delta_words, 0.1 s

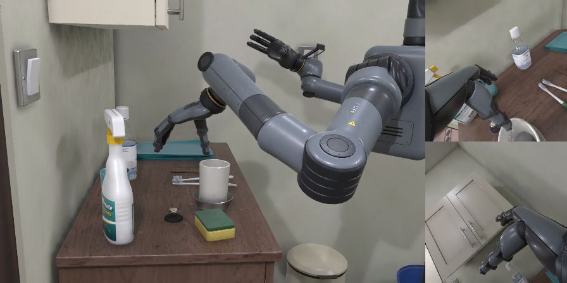R 183 15 1390, -57 -17 -80, -69 -43 58, 96, tips 17 -13 122, 29 106 124, 6 107 125, -18 107 121. L -64 263 982, -9 98 20, 98 12 -14, 96, tips 17 10 123, 29 -104 124, 6 -104 125, -18 -104 121. Camera 422, 1 25 97, 100 -3 0

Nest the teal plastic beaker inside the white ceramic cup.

R right 0 L left 14 away 2 tipnear 8 cw 3 tipleft 3t500500500i500500500m500499500r500501500
